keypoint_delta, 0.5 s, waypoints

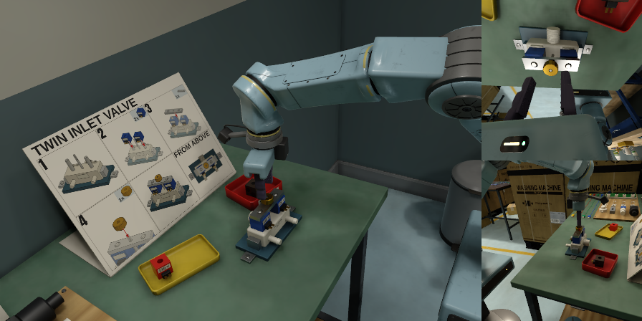R 5 472 666, 0 100 1, 31 0 95, 43. Base. Camera 603, -6 53 84, 99 11 0

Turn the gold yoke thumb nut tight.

R517411559493501472510500526
